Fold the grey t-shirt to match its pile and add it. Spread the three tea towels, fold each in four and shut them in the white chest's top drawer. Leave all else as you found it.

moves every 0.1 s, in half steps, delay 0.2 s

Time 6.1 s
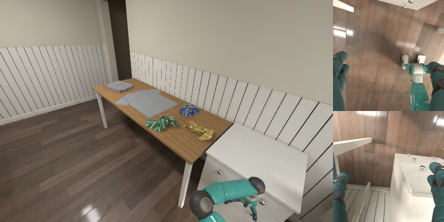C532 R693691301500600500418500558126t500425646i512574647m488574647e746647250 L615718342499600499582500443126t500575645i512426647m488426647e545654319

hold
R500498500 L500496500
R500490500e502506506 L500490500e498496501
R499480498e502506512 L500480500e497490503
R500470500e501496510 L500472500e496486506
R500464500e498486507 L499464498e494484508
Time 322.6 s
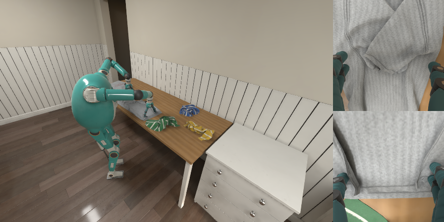C532 R463717577500600501570500572126t500425645i512574646m488574647e448629509 L391694648500600501571499570126t500576646i512427646m488426646e331602677

L480476523500502500500
Ri500500501 L477476525
L475478529500504500500
L474478531
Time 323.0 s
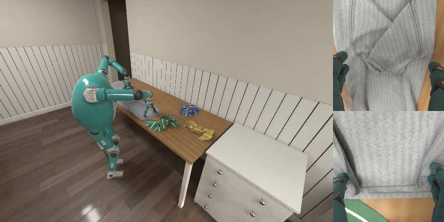C532 R463717577500600501570500572126t500425645i512574646m488574647e448629509 L387690652500600500572499569126t500576646i512427646m488426646e325598674

L472480532
Ri500499500 L470482536501502502500
L469484537
L466486540500502500500e461486476
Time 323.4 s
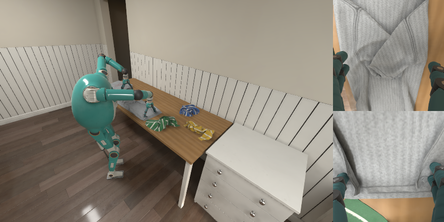C532 R463717577500600501570499572126t500425645i512574647m488574647e448629509 L381684659500600501574500568126t500576646i512427646m488426646e315592669

L466488543500504500500
L464490544
L463492543
L466494540501502502500
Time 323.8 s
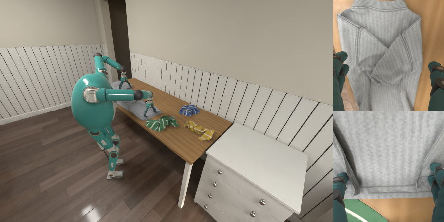C532 R463717577500600501570499572126t500425645i512574647m488574647e448629509 L374682667500600500575499566126t500576646i512427646m488426646e308589665

Rm500499500 L470496536
L475498529
L483498520
L492500509
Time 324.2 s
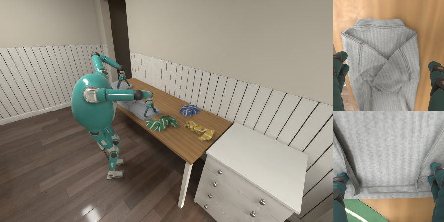C532 R463717577500600501570499572126t500425645i512574647m488574647e448629509 L366681676500600501576500566126t500576646i512427646m488426646e303586660

hold
Rt500501501
hold
L500500500 E503500
E518497
E537493
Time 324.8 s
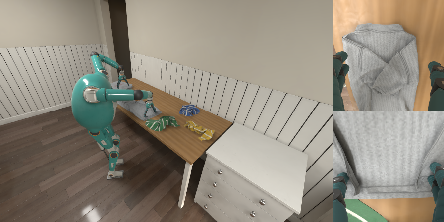C532 R463717577500600501570500572126t500425646i512574647m488574646e448629509 L365681677500600501576500566126t500576646i512427646m488426646e302586659

E546491
Rt500501500 E536493
hold
hold
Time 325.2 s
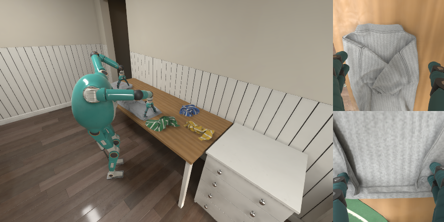C532 R463717577500600501570500572126t500425646i512574647m488574646e448629509 L365681677500600501576500566126t500576646i512427646m488426646e302586659

hold
hold
Ri500499501
hold
